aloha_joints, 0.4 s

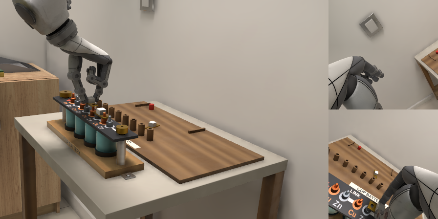R joints 121 61 -98 132 -105 72 -78, 472 -109 121, 3 0 -100, 100 -5 3, 3, tips 16 36 134, 17 63 135, 7 49 68, -11 46 60. L joints 78 90 -36 125 91 -92 57, 540 342 305, 0 0 -100, -100 0 0, 104, tips 9 10 133, 25 -112 135, 6 -113 135, -11 -113 131. Torso joints 587. Base. Camera 111 -868 343, 58 76 -28, 81 -59 7
[1.353, 1.572, -0.623, 2.186, 1.596, -1.600, 0.987, 1.00, 0.009, 0.010, 0.133, 0.025, -0.112, 0.135, 0.006, -0.113, 0.135, -0.011, -0.113, 0.131, 2.105, 1.068, -1.711, 2.301, -1.828, 1.261, -1.354, 0.03, 0.016, 0.036, 0.134, 0.017, 0.063, 0.135, 0.007, 0.049, 0.068, -0.011, 0.046, 0.060, 0.587, 0.000, 0.000, 0.000]

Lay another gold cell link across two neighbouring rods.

[1.353, 1.572, -0.623, 2.186, 1.596, -1.600, 0.987, 1.00, 0.009, 0.010, 0.133, 0.025, -0.112, 0.135, 0.006, -0.113, 0.135, -0.011, -0.113, 0.131, 2.098, 1.063, -1.712, 2.303, -1.838, 1.261, -1.345, 0.00, 0.017, 0.050, 0.130, 0.019, 0.050, 0.131, 0.007, 0.048, 0.068, -0.011, 0.046, 0.060, 0.587, 0.000, 0.000, 0.000]
